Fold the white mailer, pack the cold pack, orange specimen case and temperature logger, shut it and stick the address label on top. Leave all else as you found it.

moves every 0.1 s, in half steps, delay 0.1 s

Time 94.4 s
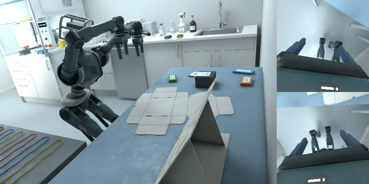C521 R465570595500600500472500404110e406527549 L490585667500600500471500404110e460542735

hold
B501499500
B502495500
B504490500
B505486500
B507481501
B509477501
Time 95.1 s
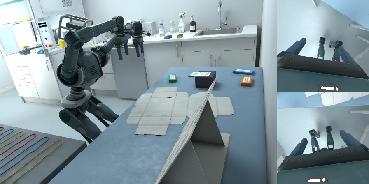C521 R465570591500600500472500404110e407527544 L490585662500600500471500404110e460542729

B511473501
B512470501
B514466501
B515464501
B515462501
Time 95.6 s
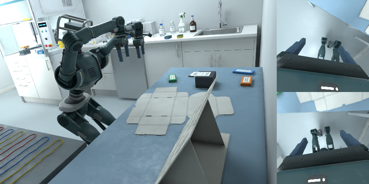C521 R467570577500600500472500404110e409527530 L491585648500600500472500404110e461542716

B515461501
B515461501
B516462501
B515462501
B515463501
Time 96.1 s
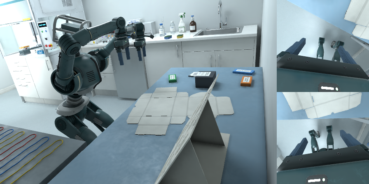C521 R469570553500600500473500404110e412527505 L494585625500600500472500404110e463542691

B514465501
B513468501
B512470501
B510474501
B509478501
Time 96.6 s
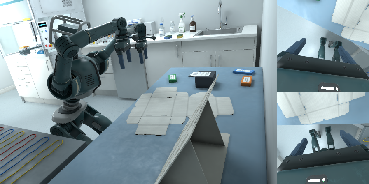C521 R471570535500600500473500404110e414527487 L496585607500600500472500404110e465542673

B507483501
B505487500
B503492500
hold
hold
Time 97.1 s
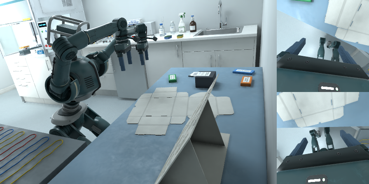C521 R472570527500600500473500404110e415527481 L496585599500600500472501404110e465542667

hold
hold
hold
hold
R525528490499500497496 L528526480500500500460
R552558481499500497491 L556552459500500500460
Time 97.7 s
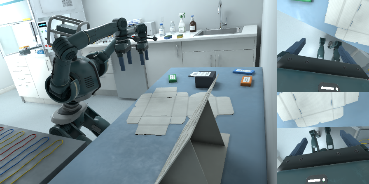C521 R472570528500600500473500404110e415527481 L496585600500600500472500404110e465542667

R570580472499500497500 L574570446502500501460
R574584472498500495495e539532497 L579572441500500500460e545522429
R574584472498500490500e538532501 L579572441498498499460e542526425
R577584472498500490500e539536502 L581574440499498497460
R575584471497500492500e541542503 L581574442501500498460
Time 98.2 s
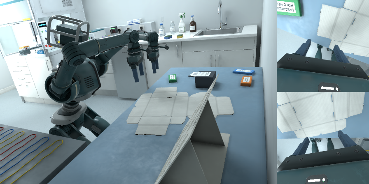C521 R489588522504600499473500404096e424535480 L514601586499600500473500404073e476547651

R574584472496500491500e542544505 L579572441501500498460
R574584472496498491500e542546510 L575568444498500499460
R574582472498498490500e543548513 L567560451499500497460
R572578473499500493500e542550514 L542538470499500497464
R561570477e538546517 L515514488
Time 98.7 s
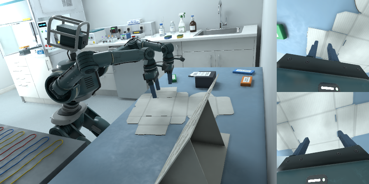C521 R510613514511599497474500403096e438549483 L534620571500600501473500404023e484562626

R536542487499500497500e523530512
R513514496
hold
R500498500
R500504500 L500502500
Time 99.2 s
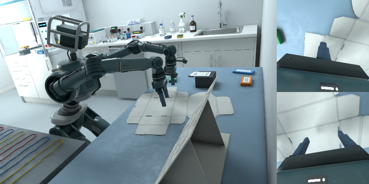C521 R517620511513599496474500404096e441553485 L535621571500600500473500404000e484562626

R503528499 L500514500
R504552500 L500526500
R506558501 L501534498
R504550500 L498532499
R503540499 L498520499
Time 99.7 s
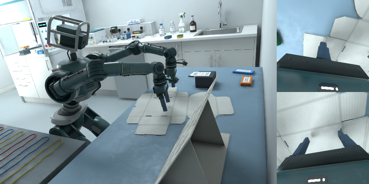C521 R518630511513599496474500404096e443559485 L535626570500600500473500404000e485564626

R497530501 L500506500
R477524506
R456524512
R438524516e478480478
R434524516e477480479
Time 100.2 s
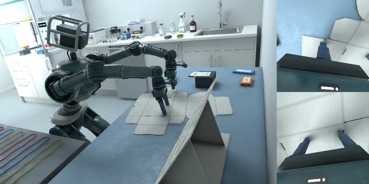C521 R513632513515599496474500404096e440556481 L535627570500600500473500404000e485565626

R434526516e479484480
R439526514
R454526511
hold
hold
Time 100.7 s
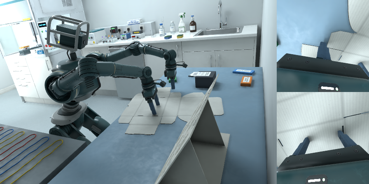C521 R502632516516599496473500404096e435551478 L535627570500600500473500404000e485565626

hold
R486524502 L507510495
R483524503 L513518493500502500500
R482524504 L510516494
R482526504 L505506498500502500500
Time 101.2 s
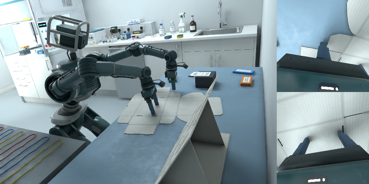C521 R501632516515599496473500404096e435551478 L536630570500600500473500404000e486567624

R485530504
R487534503 L501502498
R488536501 L501508498
L503514499
L503518499
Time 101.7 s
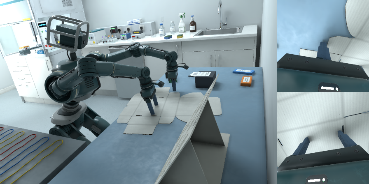C521 R501632516516599496473500404096e435551477 L536630569501600500472500404000e486568624

L503516499
L503510499
hold
hold
L499504497
L496502496
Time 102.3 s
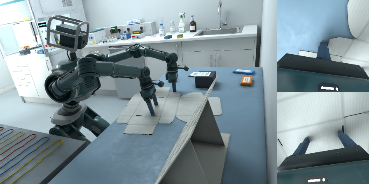C521 R501632516516599496473500404096e435551477 L536632569501600500472500404000e486568624

L494500490
L495500488
L497500487
L499498488
L497488487
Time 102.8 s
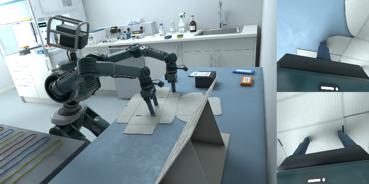C521 R501632516516599496473500404096e435551477 L535632568501600500472501404000e486568623

L497474487
L496468485
L496468482e496482487
L496470478e493480483
L495472475
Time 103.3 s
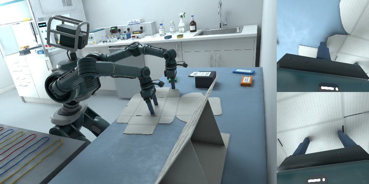C521 R501632516516599496473500404096e435551477 L535624566501600501472501404000e484564621

L494476468
L491480460
L487492446
L482504433496502503500
L480518428488502505500
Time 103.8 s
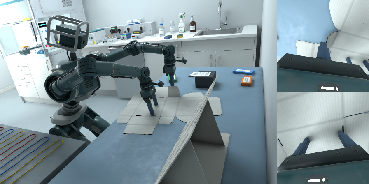C521 R500632516516599496473500404095e435551477 L532616558501600500473501404000e482562613

L483532431478502509500
L492516453469498509500
R491536500500498504500 L492516462466500510500
L490528462471500508500
L491540460476500508500e507524508
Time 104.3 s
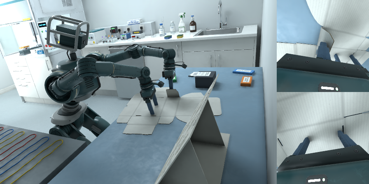C521 R500632516516599496473500404095e435551477 L528622544494597477473476407000e484569615

L492544467487500504500e504522497
L497540479495500502500
L501526489
L503508499
L506476514503500499500
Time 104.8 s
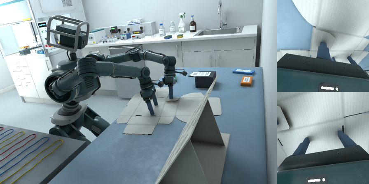C521 R500632516516599496473500404095e435551477 L527629539491595470473469409000e485573614

L512454530508500497500
L515454537521500495500
L513470536530500493500
L512482538536500491500
L507488544534500490500
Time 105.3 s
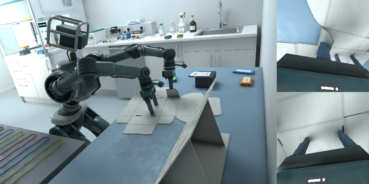C521 R500632516516599496473500404095e435551477 L529620548497599489472488405000e483566612

L481492546523500494500e497462528
L451498545513500497500e500454567
L422500539e500456585
L406502527e494462578
L399502519499500502500e491464563
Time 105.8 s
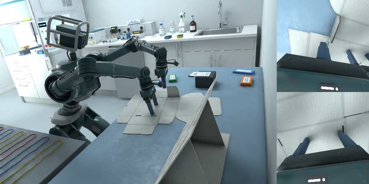C521 R500632516516599496473500404095e435551477 L515618559501600500472501404000e482555626

L398504516497500501500e487466552
L398508511498500499500
L396510506499500497500
L397512500498500495500
L401514497497500492500e486470502
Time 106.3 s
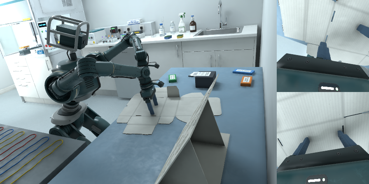C521 R500632516516599496473500404095e435551477 L490620562504600499472500404000e480549635

L397516495497500492500e483468489
L397516495497500492500e481468479
L400516494496500494500e481470470
L408516496498500495500
L441512497499500497500
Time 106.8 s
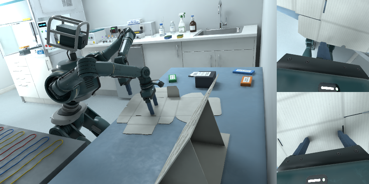C521 R500632516516599496473500404095e435551477 L464623562512599496472500404000e475541632

L479506498
hold
hold
L504502500500500500500
L504506497
L501528489497500492500
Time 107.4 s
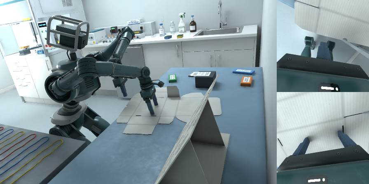C521 R500632516516599496473500404095e435551477 L458625562514599496472500404000e474539628

L502552479496502482500
L504560475493502474500
L508556475490500466500
L518544478488500458500
L524530479488500453500
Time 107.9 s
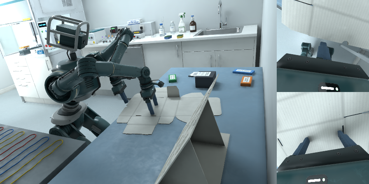C521 R500632516516599496473500404095e435551477 L459636557531595491471500404000e472539615

L527510482489500463500e470494440
L527494487492500476500e479490471
L522478496e490482506
L515468501497500496500e494478526
L517462506e496474538
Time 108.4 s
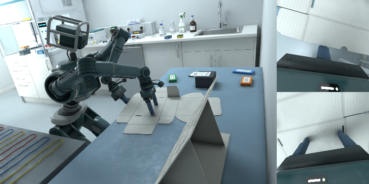C521 R500632516516599496473500404095e435551477 L464636554555582484471500404000e465535604

L521464511e499476542
L526464511e500478545
L528466512e499480547
L532466512501500503500e500482549
L534466513
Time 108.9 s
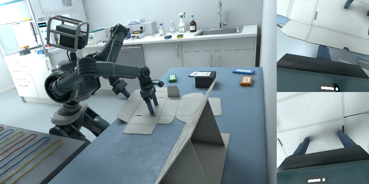C521 R500632516516599496472500404095e435551478 L468627557555582483471500404000e464530615

L543464513503498508500
L550464512504498513500
L558468505505500521500
L562476493505500521500
L566492484505500516500
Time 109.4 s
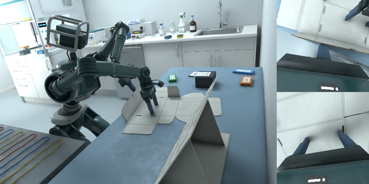C521 R500632516516599496472500404095e435551478 L479619559546588486471500404000e468531629

L565506481504500509500
L555520483e518522491
L545526487e513518488
L526522493
L510508498
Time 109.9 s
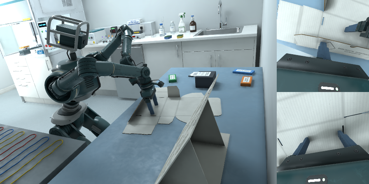C521 R500632516516599496472500404095e435551478 L492621555541591488471500404000e472536628

L481490506
L458476512
L442482518498500499500
L440494521e479474510
L443504534504500518500e492490525
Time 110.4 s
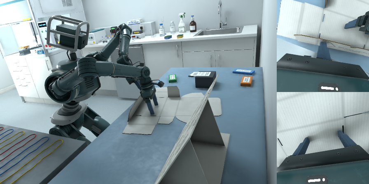C521 R500632516516599496472500404095e435551478 L485618558542590488471500404000e469533630

L453508546512500539500
L473520558514500547500
L491532567512500542500
L503540571512500538500
L505538565511500532500
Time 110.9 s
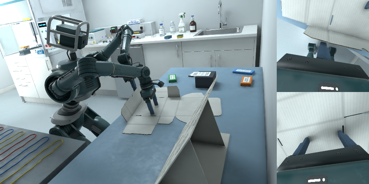C521 R500632516516599496472500404095e435551478 L475622571516599495471500404000e472537642

L506526541505500521500
L504510513503500508500
hold
hold
L503502499
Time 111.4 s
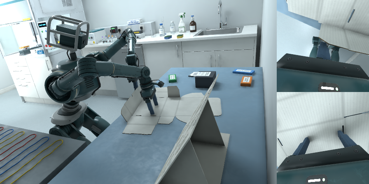C521 R500632516516599496472500404095e435551478 L476627580500600500471500404000e475544650

hold
hold
L505504498
hold
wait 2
L526498497
